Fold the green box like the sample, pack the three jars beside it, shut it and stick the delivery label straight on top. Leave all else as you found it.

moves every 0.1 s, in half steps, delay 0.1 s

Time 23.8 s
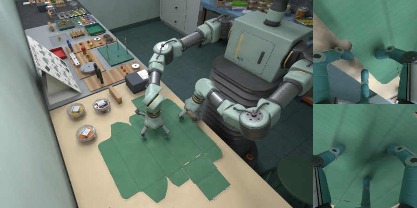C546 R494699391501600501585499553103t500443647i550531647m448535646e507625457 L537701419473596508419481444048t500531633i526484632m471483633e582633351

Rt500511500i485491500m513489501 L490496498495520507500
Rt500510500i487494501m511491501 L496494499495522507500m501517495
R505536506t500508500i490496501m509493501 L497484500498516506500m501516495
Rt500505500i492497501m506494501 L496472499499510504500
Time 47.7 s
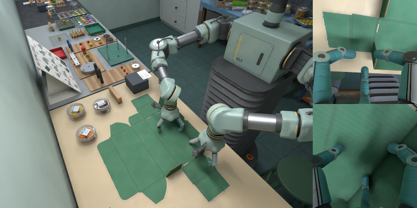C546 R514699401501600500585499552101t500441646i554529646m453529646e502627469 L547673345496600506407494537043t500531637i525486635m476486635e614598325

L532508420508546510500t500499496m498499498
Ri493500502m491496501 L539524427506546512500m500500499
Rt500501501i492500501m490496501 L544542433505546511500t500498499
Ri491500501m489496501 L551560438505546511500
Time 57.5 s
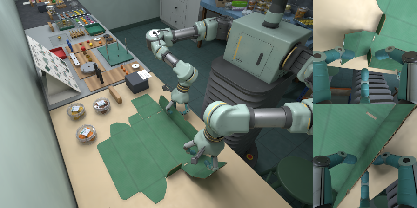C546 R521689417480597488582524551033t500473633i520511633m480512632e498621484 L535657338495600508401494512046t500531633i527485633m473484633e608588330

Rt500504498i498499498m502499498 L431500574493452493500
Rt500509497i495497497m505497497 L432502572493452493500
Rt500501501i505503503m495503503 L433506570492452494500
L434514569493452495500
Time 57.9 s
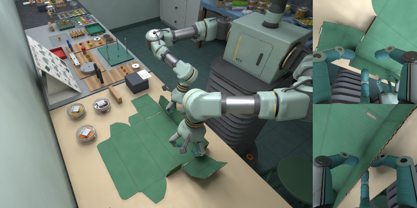C546 R521689417480597488582524551021t500479631i515509630m485509629e498621484 L525658348498600504401498489046t500531633i527485633m473484633e598588336

L438532564493452495500
L444550558495452497500
L450570553498452499500
L455578549499454502500
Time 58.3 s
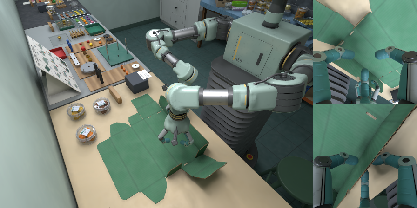C546 R521689417480597488582524551030t500477632i519511633m480511633e498621484 L515664358500600500407500464046t500531633i527485633m473484633e586591346

L469560534499466502500
L483534520
hold
hold
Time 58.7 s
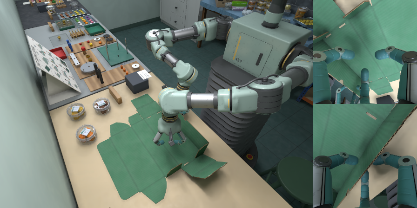C546 R521689417480597487582524551030t500477633i520511633m480511633e498621484 L510673363500600500415500447046t500531633i527485633m473484633e579599353

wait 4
R503498500 L504498498
hold
hold
L506498499
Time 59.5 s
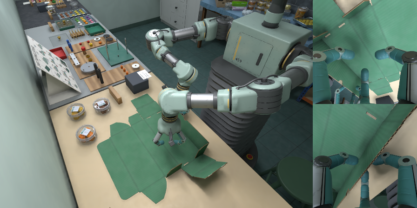C546 R521689417480597487582524551030t500477633i520511633m480511633e498621484 L510673363500600500415500447046t500531633i527485633m473484633e579599352

hold
hold
hold
Rt500506500i495497500m504498500
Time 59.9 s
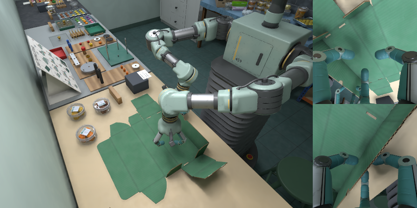C546 R521689417480597488582524551030t500477633i520511633m480511633e498621484 L510673363500600500415500447046t500531633i527485633m473484633e579599352

hold
Rm504497500
Rt500504500i495497500m504497500
Rt500503500i495497500m504497500
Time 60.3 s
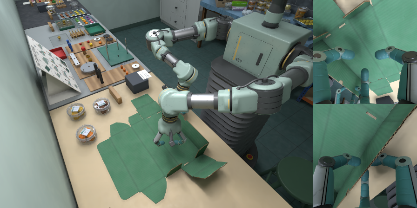C546 R521689417480597487582524551018t500483633i514509633m484509633e498621483 L510673363500600500415500447046t500531633i527485633m473484633e579599352

Rt500503500i495497500m505498500
Rt500504500i495497499m505498500
Rt500504500i495497499m505498500
Rt500504500i495497500m505497500
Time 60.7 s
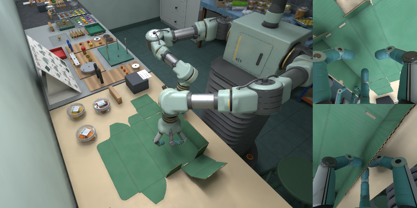C546 R521689417480597487582524551007t500488633i509505633m490506633e498621483 L510673363500600500415500447046t500531633i527485633m473484633e579599352

Rt500505500i500499500m505497500
Rt500499500m505497500
R503498500t500503497i495497496m504497496
Rt500510492i485491488m512492488
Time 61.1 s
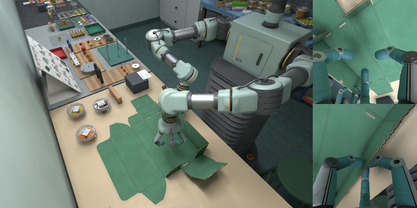C546 R521689417480597487582524551004t500488633i509505633m493505634e498621484 L510673363500600500415500447046t500531633i527485633m473484633e579599352

Rt500516487i479488480m518489480
Rt500517487i479487478m520488478
hold
Ri480487479
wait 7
R512496494 L512496494
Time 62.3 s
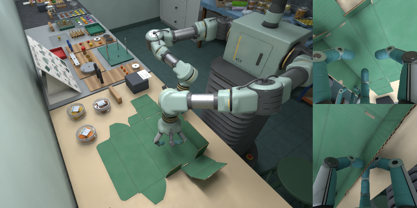C546 R521690417480597488582524551000t500490632i505505632m494505632e498621483 L510673363500600500415500447046t500531633i527485633m473484633e579599352

R528496481 L528496481
R545496468 L542496468
R553496459499502502500 L552498461
R557498457 L557498457500502500500
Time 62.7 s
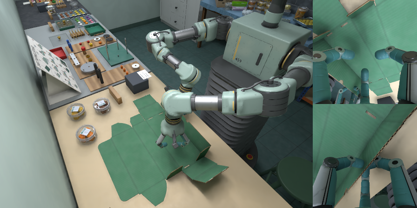C546 R525689414480597487582524551000t500490632i505505632m494505632e499621480 L514673360500600500415500447046t500531633i527485633m473484633e581598349

R560498457 L557496457
R559498458 L556496459
R559496458500500500500 L555496460500502500500
R549496466 L546498466
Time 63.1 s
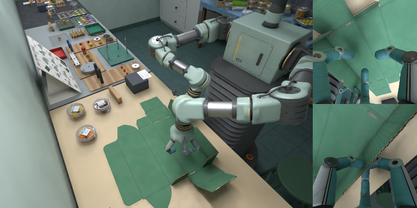C546 R534690407479597487583525550000t500490632i505505632m494505632e502622468 L522673353500600500414499448046t500531633i527485633m473484633e589597341

R532498479 L532498479
R517498490
hold
hold
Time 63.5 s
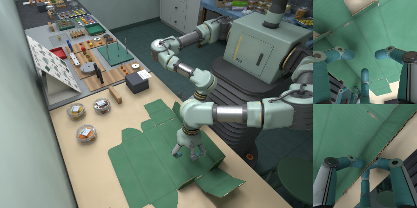C546 R539689403479597488583524550000t500490632i505505632m494505632e504623461 L527673349500600500414500449046t500531633i527485633m473484633e595596337

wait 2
R500498503500500500500t500513491i484489485m516490485
Rt500505497i494496496m506496496
Rt500499500i501500500m499500500
Rt500498500i502501500m498501500
R502496501t500496500i503502500m497502500
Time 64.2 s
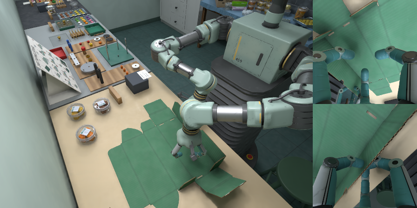C546 R539690403479597488583524550002t500489632i506505632m493505633e504623461 L527673349500600500414500449046t500531633i527485633m473484633e595596337

Rt500496499i503502499m497502499
Rt500488500i512506500m489506500
Rt500491500i512505500
Ri510504501
